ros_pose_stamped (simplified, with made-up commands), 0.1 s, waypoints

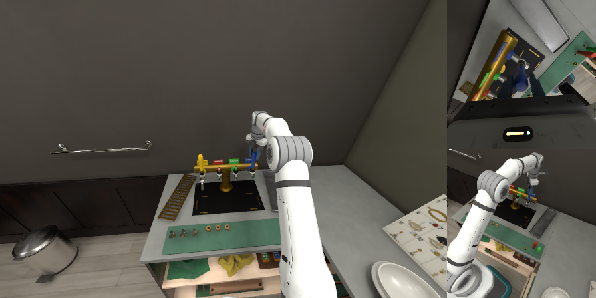R 733 79 321, 0 0 -100, -61 -79 0, 34. Base. Camera 13 162 806, 84 11 -53, 13 -99 0
pose: {position: {x: 0.7325, y: 0.0786, z: 0.3207}, orientation: {x: -0.946, y: 0.323, z: -0.001, w: 0.002}}
gripper: {position: 0.0344}
base: {forward: 0.0000, left: 0.0000, turn_left: 0.000}

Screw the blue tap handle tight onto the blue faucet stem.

pose: {position: {x: 0.7327, y: 0.0784, z: 0.3205}, orientation: {x: -0.997, y: 0.073, z: -0.001, w: 0.002}}
base: {forward: -0.0001, left: 0.0000, turn_left: 0.000}
